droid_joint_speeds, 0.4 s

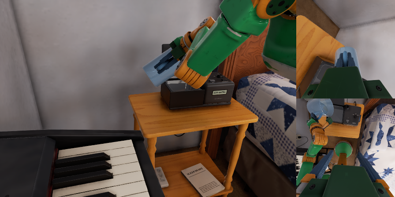R joints 122 5 -78 69 117 -114 73, 329 -14 1005, 0 0 -100, 0 -100 0, 80. L joints 32 14 -36 99 -15 -102 157, 475 216 757, 54 48 -69, 53 45 72, 12. Torso joints 665. Camera -235 458 1015, 86 -24 -46, -26 -96 2

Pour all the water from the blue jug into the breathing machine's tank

[0.00, 0.00, 0.00, -0.01, 0.00, 0.00, 0.00, 0.00, -0.03, -0.16, -0.07, -0.14, -0.37, 0.00, -0.12, 1.00, -0.001]
